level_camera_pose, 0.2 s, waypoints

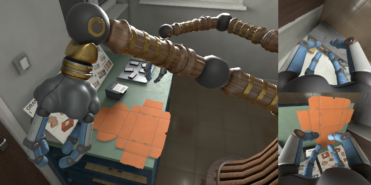R 72 711 913, -25 89 -39, -83 -40 -38, 49, tips 0 -39 179, 29 0 179, 0 29 179, -29 0 179. L -193 373 218, -33 81 -49, 35 59 73, 49, tips 0 39 179, 29 0 179, 0 -30 179, -30 0 179. Base. Camera 1783, -1 67 74, 100 2 0
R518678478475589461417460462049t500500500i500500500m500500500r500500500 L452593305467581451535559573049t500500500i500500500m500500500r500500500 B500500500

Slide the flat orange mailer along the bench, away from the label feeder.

R513689483464589473421455458032t500511500i495500500m500494500r506500500 L447585305462570439528572564030t500487500i494500500m500506500r506500500
